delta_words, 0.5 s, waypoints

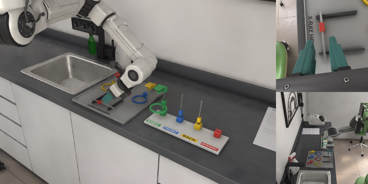R -118 582 968, -55 74 40, 55 -4 83, 28. Base. Camera 647, 0 50 87, 100 -1 0

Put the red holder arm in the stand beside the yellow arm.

R left 19 down 10 away 17 cw 2 tipleft 3 B500500500
